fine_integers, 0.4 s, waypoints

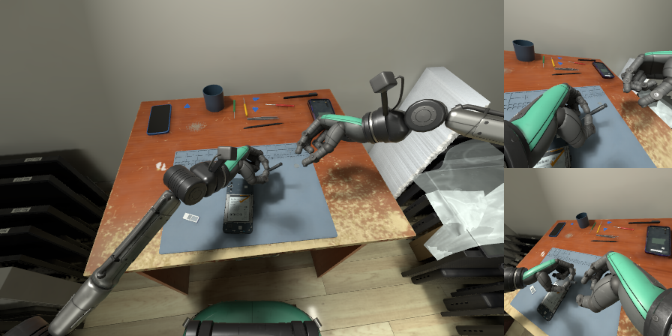R 462 -112 901, -29 69 -66, 96 22 -19, 15, tips 15 15 125, 21 50 123, 6 41 102, -9 33 67, -19 34 62. L 458 -42 832, 1 -80 -61, -100 0 -1, 0, tips 18 -36 106, 19 -53 108, 6 -44 67, -10 -41 60, -22 -41 54. Base. Head 0 44. Camera 148 0 1257, 60 0 -80, 0 -100 0
46245,-11166,90124,-15381,-17630,-4660,1521,1498,1533,12450,2051,4966,12273,553,4142,10161,-883,3269,6745,-1923,3400,6199,45776,-4193,83189,16717,-16725,8340,0,1779,-3609,10586,1892,-5294,10806,634,-4370,6722,-992,-4108,5988,-2179,-4061,5423,0,0,0,25,7664

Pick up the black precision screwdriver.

46660,-8358,87896,-15605,-17828,-4320,1554,1499,1518,12446,2050,4981,12280,552,4146,10296,-901,3256,6685,-1834,3420,6263,45789,-4185,83203,16710,-16722,8345,12,1791,-3817,10475,1917,-5090,10682,626,-4452,6692,-1003,-4112,5992,-2145,-4059,5429,3,7,1,38,7662
